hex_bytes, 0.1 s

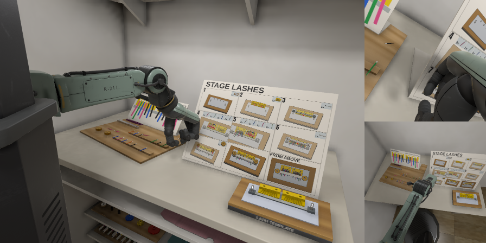R 3 316 695, 1 100 0, 75 -1 66, 2, tips 22 41 129, 24 71 131, 8 52 90, -13 48 79. Base. Camera 384, 1 32 95, 100 -3 0

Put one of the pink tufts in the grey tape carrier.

8F17E08057F7817845FAB800800800800800800800800800800800800800800800
